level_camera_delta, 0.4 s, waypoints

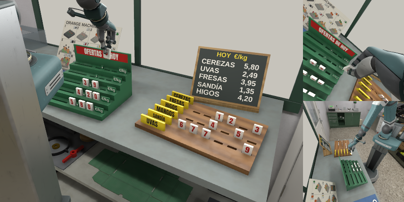R -173 293 925, -7 100 3, 47 1 88, 0, tips 15 37 125, 16 57 126, 7 44 67. Base. Camera 567, 1 49 87, 100 -2 0

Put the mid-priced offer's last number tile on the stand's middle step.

R465617523503497504500t501506498i501492498m500499500 B500500500
